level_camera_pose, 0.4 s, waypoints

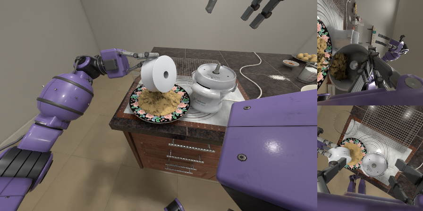R 204 45 397, -22 96 20, 97 20 12, 128. L -17 151 371, 99 -15 -2, -13 -93 35, 4. Camera 1261, 0 72 69, 100 0 0
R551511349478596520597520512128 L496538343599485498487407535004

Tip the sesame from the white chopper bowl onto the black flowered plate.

L490538348595470507471422556000
